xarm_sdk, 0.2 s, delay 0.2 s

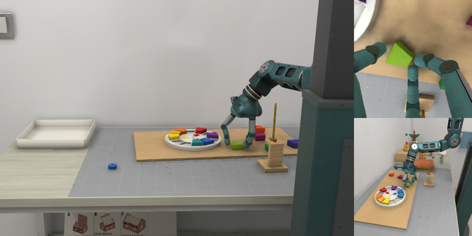R 324 160 33, 0 0 -100, -22 -98 0, 35, tips 0 -54 152, 10 6 153, -10 6 153. Base. Camera -1004 432 497, 96 -4 -28, -3 -100 1
arm.set_servo_cartesian([324.4, 160.5, 32.9, -179.9, 0.1, -12.5])
arm.set_gripper_position(203)
arm.move_thumb(0.0, -54.3, 152.3)
arm.move_index(10.0, 5.8, 152.6)
arm.move_middle(-10.3, 5.9, 152.6)
base.move(0.0, 0.0, 0.0)

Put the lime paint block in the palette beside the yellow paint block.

arm.set_servo_cartesian([324.3, 160.6, 33.1, -179.9, 0.1, -12.5])
arm.set_gripper_position(127)
arm.move_thumb(0.0, -41.0, 152.4)
arm.move_index(7.0, 3.8, 152.6)
arm.move_middle(-7.3, 3.9, 152.6)
